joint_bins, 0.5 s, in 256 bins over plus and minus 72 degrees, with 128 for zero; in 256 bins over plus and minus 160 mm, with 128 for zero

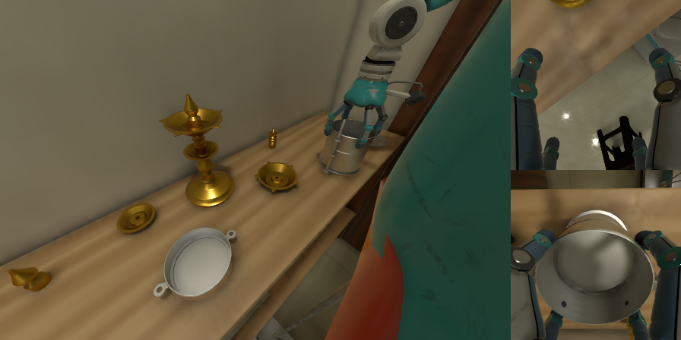R joints 33 113 -79 126 83 -41 -11, 216 -526 107, -1 -1 -100, 79 61 -1, 103, tips 0 -60 124, 58 0 123, 0 57 124, -58 0 123. L joints 20 98 -38 142 -99 71 -35, 251 382 168, -1 0 -100, 0 -100 0, 126, tips 0 73 123, 73 0 123, 0 -73 123, -73 0 123. Torso joints 501. Base. Head -48 41. Camera 132 -63 323, 50 -56 -66, -74 -67 0

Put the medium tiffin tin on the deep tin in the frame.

128 128 128 128 128 128 128 225 128 117 127 147 128 128 128 144 127 110 128 127 128 128 128 128 128 128 128 255 128 128 128 128 128 128 128 128 128 128 128 128 128 128 128 128 128 128
